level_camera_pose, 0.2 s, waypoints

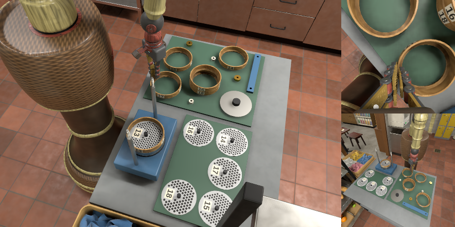R -65 912 791, 0 100 0, 63 0 -78, 2. Base. Camera 959, 0 84 54, 100 0 0
R484728448500600500563500422002 B500500500

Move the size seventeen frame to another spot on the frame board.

R484730448500600500563500422022
